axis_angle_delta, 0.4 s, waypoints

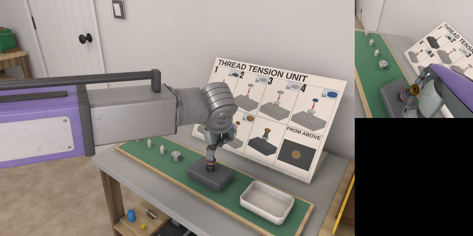R 695 -139 101, -2 0 -100, 83 56 -2, 14, tips 18 25 104, 17 71 105, 6 35 83, -8 31 75, -18 32 66. Base. Camera 239 -523 531, 58 66 -48, 74 -67 -3

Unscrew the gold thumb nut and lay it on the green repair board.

position: -0.3 0.0 0.1; rotation: -0.01 -0.01 -1.00 54.2; gripper: 1.3; thumb: 0.0 0.0 0.0; index: 0.0 -0.1 0.0; middle: 0.0 0.1 0.4; ring: 0.0 0.1 0.3; little: 0.0 0.1 0.4
base: 0.0 0.0 0.0
